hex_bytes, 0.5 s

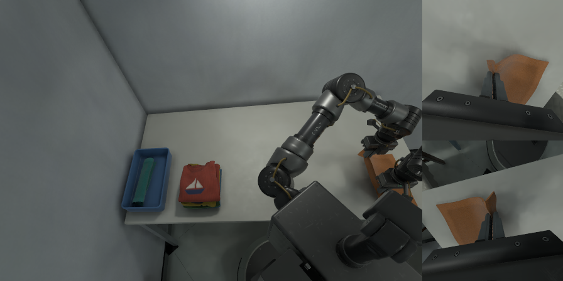R 560 979 347, -6 100 0, -100 -6 2, 4. L 563 979 512, -6 100 0, 100 6 -3, 4. Base. Camera 1074, -12 83 55, 99 14 0

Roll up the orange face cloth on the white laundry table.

7FB8047E9800800800FC77FD7FD7EB81D7FC807FD5800800800
